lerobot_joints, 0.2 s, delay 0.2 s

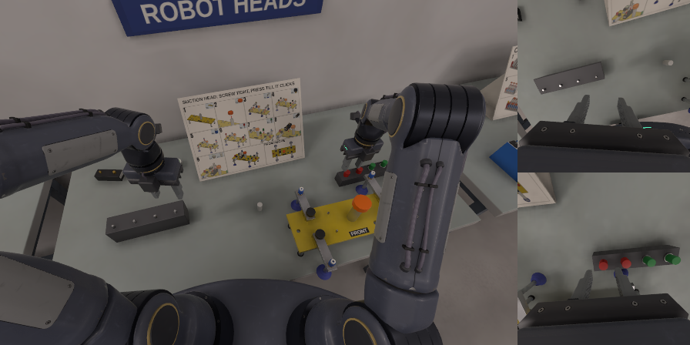R joints -11 48 -34 80 6 53 -33, 549 -301 959, 0 0 -100, 29 -96 0, 41. L joints 1 6 4 118 -24 59 14, 355 244 1074, 0 -1 -100, -3 -100 1, 51. Torso joints 591. Base. Head 1 54. Camera 46 2 1596, 59 2 -81, 3 -100 0
{"right_j1.pos": -10.9, "right_j2.pos": 48.1, "right_j3.pos": -33.8, "right_j4.pos": 79.8, "right_j5.pos": 6.2, "right_j6.pos": 52.9, "right_j7.pos": -32.7, "right_grip.pos": 37, "left_j1.pos": 1.3, "left_j2.pos": 6.0, "left_j3.pos": 4.0, "left_j4.pos": 118.2, "left_j5.pos": -23.6, "left_j6.pos": 58.9, "left_j7.pos": 14.0, "left_grip.pos": 47, "t1.pos": 591.4, "forward.pos": 0.0, "left.pos": 0.0, "turn_left.pos": 0.0, "pan.pos": 1.5, "tilt.pos": 53.7}

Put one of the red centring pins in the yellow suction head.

{"right_j1.pos": -11.0, "right_j2.pos": 48.0, "right_j3.pos": -33.9, "right_j4.pos": 79.9, "right_j5.pos": 6.2, "right_j6.pos": 52.9, "right_j7.pos": -32.7, "right_grip.pos": 37, "left_j1.pos": 2.2, "left_j2.pos": 6.9, "left_j3.pos": 3.0, "left_j4.pos": 118.2, "left_j5.pos": -24.5, "left_j6.pos": 57.7, "left_j7.pos": 14.5, "left_grip.pos": 47, "t1.pos": 591.4, "forward.pos": 0.0, "left.pos": 0.2, "turn_left.pos": 0.0, "pan.pos": 1.5, "tilt.pos": 53.7}
